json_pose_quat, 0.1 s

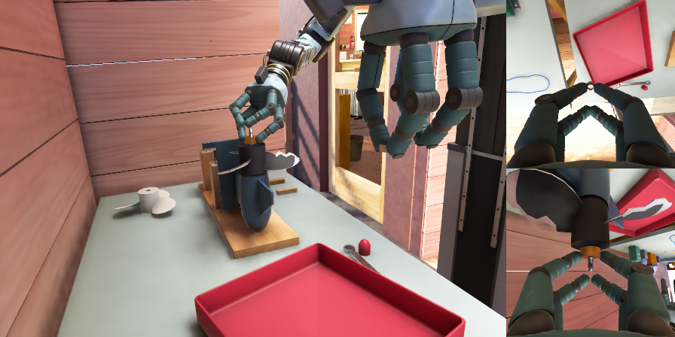R 431 -99 239, 60 55 -58, -68 74 0, 23, tips 19 -20 130, 19 19 130, -19 9 127, -19 -9 127. L 392 287 286, 0 0 -100, -10 -100 0, 6, tips 18 11 131, 19 -11 130, -19 -5 128, -19 5 128. Base. Camera 605 536 355, -26 -92 -29, -96 29 -7
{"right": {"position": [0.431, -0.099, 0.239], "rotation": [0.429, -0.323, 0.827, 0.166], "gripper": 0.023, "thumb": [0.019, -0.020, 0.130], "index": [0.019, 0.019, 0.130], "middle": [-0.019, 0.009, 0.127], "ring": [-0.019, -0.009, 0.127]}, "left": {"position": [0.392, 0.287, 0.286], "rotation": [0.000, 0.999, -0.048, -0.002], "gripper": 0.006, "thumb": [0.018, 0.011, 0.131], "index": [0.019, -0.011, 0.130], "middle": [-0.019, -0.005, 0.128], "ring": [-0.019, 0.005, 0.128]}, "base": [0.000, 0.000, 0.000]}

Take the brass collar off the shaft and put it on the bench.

{"right": {"position": [0.431, -0.099, 0.262], "gripper": 0.008, "thumb": [0.019, -0.011, 0.128], "index": [0.019, 0.005, 0.126], "middle": [-0.019, 0.006, 0.127], "ring": [-0.019, -0.006, 0.127]}, "left": {"position": [0.392, 0.286, 0.286], "rotation": [-0.001, 0.999, -0.048, -0.002], "gripper": 0.000, "thumb": [0.018, -0.006, 0.123], "index": [0.020, 0.017, 0.113], "middle": [-0.019, 0.013, 0.117], "ring": [-0.019, -0.013, 0.117]}}
